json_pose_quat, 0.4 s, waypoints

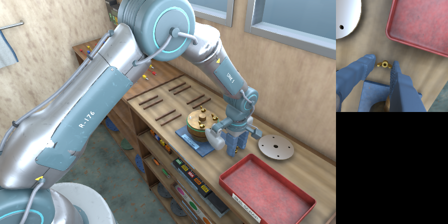R 627 -23 23, -1 1 -100, -100 2 1, 38. Base. Camera 162 -356 676, 41 65 -64, 80 -59 -8
{"arm": {"position": [0.627, -0.023, 0.023], "rotation": [0.000, -0.701, 0.713, 0.004], "gripper": 0.038}, "base": [0.000, 0.000, 0.000]}

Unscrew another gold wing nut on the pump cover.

{"arm": {"position": [0.628, -0.003, 0.130], "rotation": [0.002, -0.567, 0.824, 0.004]}}
